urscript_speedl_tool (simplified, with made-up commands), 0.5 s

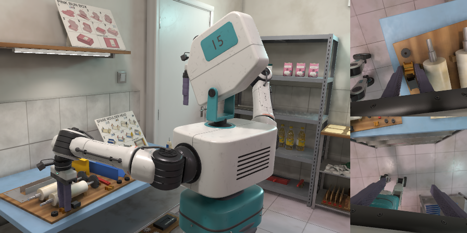R 104 170 1268, 0 100 0, 75 0 66, 128. L -439 598 1076, 0 100 0, -76 0 65, 34. Base. Camera 635, 1 19 98, 100 -3 0

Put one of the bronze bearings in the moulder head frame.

right: speedl(in_tool([0.000, 0.000, 0.000, 0.00, 0.00, 0.00]), a=5)
right: rq_move(0)
left: speedl(in_tool([0.001, 0.001, 0.010, 0.00, 0.00, 0.00]), a=5)
left: rq_move(254)
set_base([0.000, 0.000, 0.000])
